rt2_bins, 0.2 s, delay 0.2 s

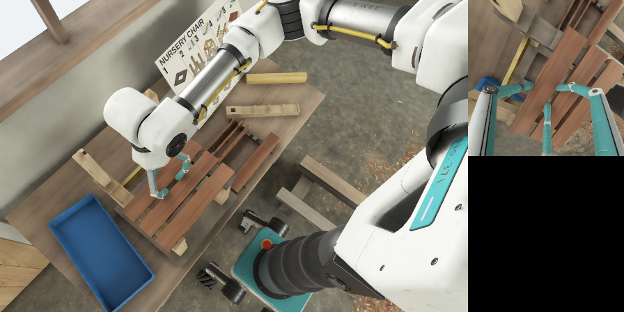R 423 72 207, -10 1 -99, -99 0 10, 49, tips 0 -35 199, 23 17 198, -23 17 198. Base. Camera 176 205 966, 18 -36 -92, -79 -60 8

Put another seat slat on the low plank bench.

0 126 122 141 128 128 128 207 128 128 128 128 128 128 128 128 128 128 128 128
